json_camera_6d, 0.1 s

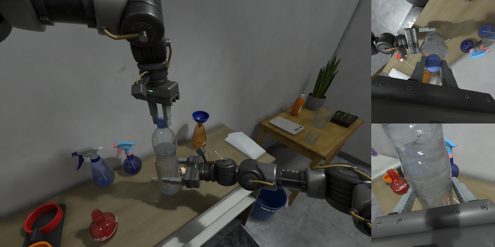R -61 178 604, -96 6 27, 19 -56 80, 77. L -71 -8 476, 5 81 58, -89 -23 40, 32. Camera 629, 0 -83 -56
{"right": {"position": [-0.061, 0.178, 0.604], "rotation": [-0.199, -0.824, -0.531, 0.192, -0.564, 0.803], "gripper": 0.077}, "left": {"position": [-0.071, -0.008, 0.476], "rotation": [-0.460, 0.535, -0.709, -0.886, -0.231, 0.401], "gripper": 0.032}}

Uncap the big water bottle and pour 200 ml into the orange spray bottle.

{"right": {"position": [-0.062, 0.175, 0.603], "rotation": [-0.180, -0.835, -0.520, 0.277, -0.550, 0.788], "gripper": 0.071}, "left": {"position": [-0.069, -0.007, 0.473], "rotation": [0.011, 0.561, -0.828, -0.998, 0.057, 0.025], "gripper": 0.000}}
